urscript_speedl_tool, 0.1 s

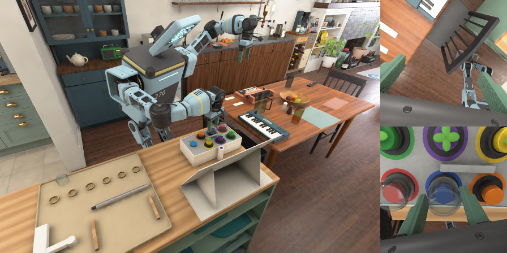R 140 638 884, 0 100 0, -72 0 -70, 48. L 365 368 1306, 0 100 0, -59 0 -81, 110. Base. Camera 756, 1 58 81, 100 -1 0

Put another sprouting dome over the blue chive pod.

speedl(in_tool([0.001, 0.005, 0.015, 0.00, 0.00, 0.00]), a=5) # right
rq_move(167) # right
speedl(in_tool([0.000, 0.000, 0.000, 0.00, 0.00, 0.00]), a=5) # left
rq_move(0) # left
set_base([0.000, 0.000, 0.00])
